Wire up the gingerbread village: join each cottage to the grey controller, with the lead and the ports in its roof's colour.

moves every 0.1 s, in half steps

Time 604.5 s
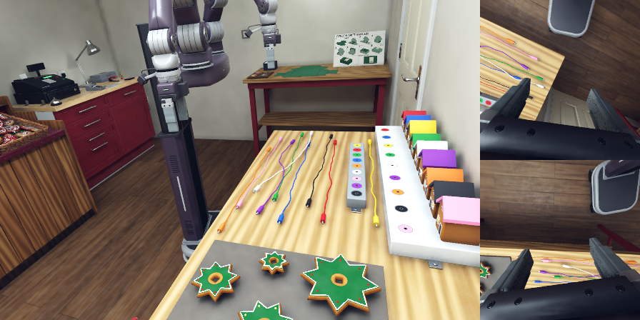C526 R446568464500600499509501600094e449455506 L528551585501600500510500600094e493445619

R500498503 L500498503
B501497499
B503491496
B506482492
B509472488
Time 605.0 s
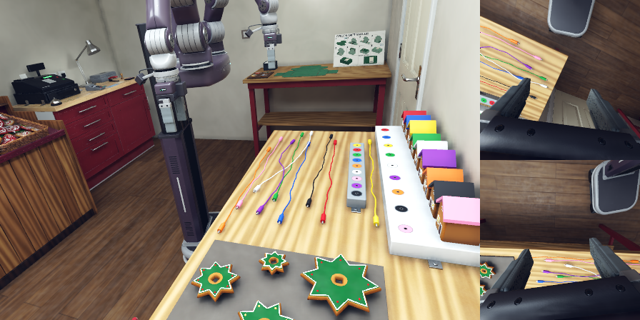C526 R445568460500600499511501599094e449455503 L529551580501600499511501599094e494445615

B512463485
B514455482
B516448479
L498500499 B518443477
B519440475
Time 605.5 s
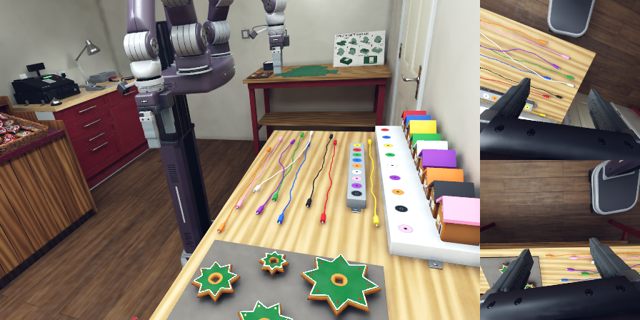C526 R440568433500600500518500598094e447455478 L532551546501600500519500598094e499445586

R499498502 B520437474
B520435473
B520435474
B519438474
B518441476
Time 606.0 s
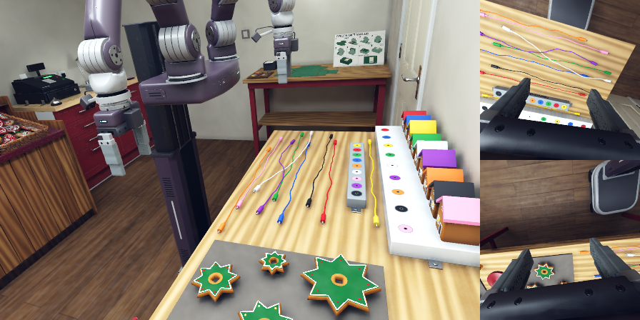C526 R430569399500600500527500596094e441455444 L533551503501600500528500596094e503445547

B516447478
B515452480
B513460483
B511468487
B507477491
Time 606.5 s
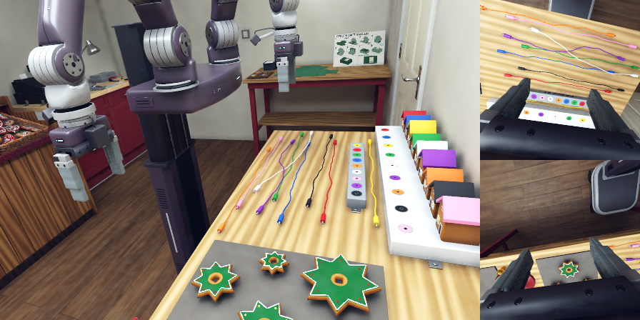C526 R422569378500600500533500594094e435455421 L531551475501600500534500594094e504445519

B504487494
L499498507
hold
hold
hold
